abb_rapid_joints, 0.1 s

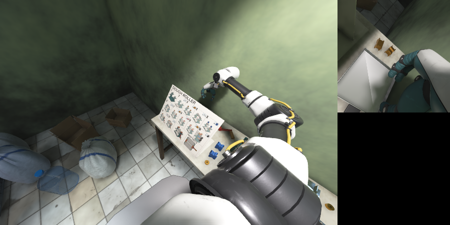R joints 7 72 81 76 -65 -19, 415 -624 205, -12 -10 -99, 98 14 -14, 44, tips 15 18 124, 24 76 125, 6 76 125, -10 40 66, -22 39 59. Torso joints 448. Base. Head -34 47. Camera 57 -52 720, 56 -38 -73, -56 -83 0
MoveAbsJ [6.7,71.8,81.2,75.8,-64.8,-19.5], vmax, fine, tool0;
g_MoveTo 43.7;
Set_thumb [15.1,17.6,124.0];
Set_index [23.6,76.3,125.2];
Set_middle [6.4,76.3,124.8];
Set_ring [-9.8,40.3,66.4];
Set_little [-21.7,38.9,59.3];
Set_torso [447.8];
Set_base [0.0,0.0,0.0];
Set_head [-34.0,47.0];

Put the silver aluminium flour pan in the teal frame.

MoveAbsJ [-1.9,73.7,76.7,85.6,-53.5,-28.3], vmax, fine, tool0;
g_MoveTo 44.0;
Set_thumb [15.2,17.4,124.0];
Set_index [23.4,76.5,125.1];
Set_middle [6.4,76.4,124.9];
Set_ring [-10.0,40.3,65.7];
Set_little [-21.5,38.9,59.2];
Set_head [-33.9,46.9];
